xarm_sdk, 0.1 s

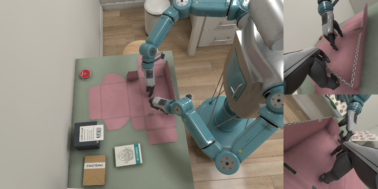R 566 -41 17, 15 1 -99, -4 100 0, 52, tips 15 1 124, 15 92 125, 7 44 67. L 527 93 28, 8 -2 -100, -81 58 -8, 24, tips 16 -20 106, 17 -74 108, 6 -44 74. Base. Camera 603 563 1143, 0 -45 -89, -100 8 -4
right.set_servo_cartesian([566.3, -40.6, 16.7, 179.9, 8.4, -177.8])
right.set_gripper_position(457)
right.move_thumb(14.7, 1.0, 124.4)
right.move_index(14.9, 91.7, 125.3)
right.move_middle(6.5, 43.7, 67.0)
left.set_servo_cartesian([526.6, 93.0, 28.4, -175.4, 1.8, -125.4])
left.set_gripper_position(213)
left.move_thumb(15.9, -19.8, 106.4)
left.move_index(16.8, -74.0, 107.9)
left.move_middle(6.1, -43.6, 74.4)
base.move(0.0, 0.0, 0.0)

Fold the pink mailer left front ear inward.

right.set_servo_cartesian([566.6, -43.9, 0.7, 180.0, 8.0, -177.7])
right.set_gripper_position(424)
right.move_thumb(14.7, 3.5, 124.3)
right.move_index(14.9, 90.2, 125.3)
right.move_middle(6.1, 43.7, 69.2)
left.set_servo_cartesian([521.1, 73.6, 21.6, -177.1, -1.0, -132.2])
left.set_gripper_position(209)
left.move_thumb(16.3, -20.3, 106.3)
left.move_index(16.4, -74.5, 107.6)
left.move_middle(6.1, -43.7, 75.0)
